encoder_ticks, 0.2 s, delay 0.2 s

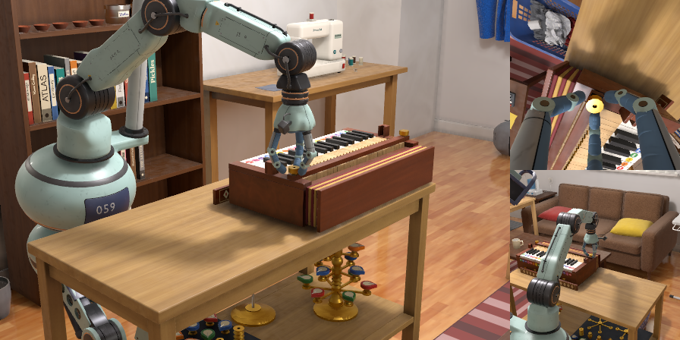R joints -13 36 63 -2 70 -161, 582 139 140, -1 0 -100, -100 9 1, 34, tips 0 -25 146, 22 12 146, -22 12 146. Torso joints 162. Base. Camera 1548 -1009 602, -66 69 -30, 73 69 -1
1897,2460,2767,2020,2847,218,34,0,-25,146,22,12,146,-22,12,146,162,0,0,2048

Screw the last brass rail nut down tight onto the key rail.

1895,2460,2768,2016,2845,150,28,0,-20,146,18,10,146,-18,10,146,162,0,0,2048
